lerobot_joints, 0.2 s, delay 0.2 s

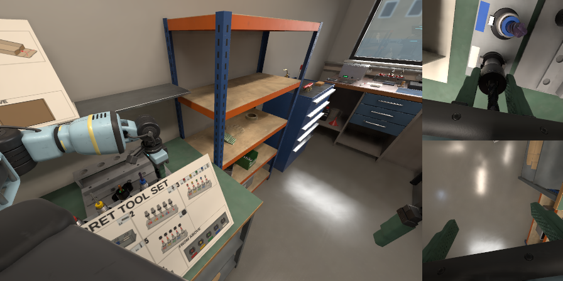R joints 90 62 -56 131 -77 111 -101, 319 -279 303, 0 1 -100, 17 99 1, 110. L joints 98 65 -95 104 -93 83 -166, 437 369 146, 0 0 -100, 43 90 0, 37. Torso joints 504. Base. Camera 114 30 605, 76 28 -58, 34 -94 0
{"right_j1.pos": 90.4, "right_j2.pos": 62.4, "right_j3.pos": -55.8, "right_j4.pos": 130.7, "right_j5.pos": -76.6, "right_j6.pos": 111.4, "right_j7.pos": -100.8, "right_grip.pos": 100, "left_j1.pos": 97.8, "left_j2.pos": 64.9, "left_j3.pos": -94.9, "left_j4.pos": 104.4, "left_j5.pos": -93.3, "left_j6.pos": 82.8, "left_j7.pos": -165.7, "left_grip.pos": 33, "t1.pos": 503.6, "forward.pos": 0.0, "left.pos": 0.0, "turn_left.pos": 0.0}

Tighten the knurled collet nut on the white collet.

{"right_j1.pos": 90.4, "right_j2.pos": 62.5, "right_j3.pos": -55.8, "right_j4.pos": 130.7, "right_j5.pos": -76.6, "right_j6.pos": 111.4, "right_j7.pos": -100.8, "right_grip.pos": 100, "left_j1.pos": 97.8, "left_j2.pos": 64.8, "left_j3.pos": -94.9, "left_j4.pos": 104.2, "left_j5.pos": -93.3, "left_j6.pos": 82.8, "left_j7.pos": -165.8, "left_grip.pos": 43, "t1.pos": 503.6, "forward.pos": 0.0, "left.pos": 0.1, "turn_left.pos": 0.0}
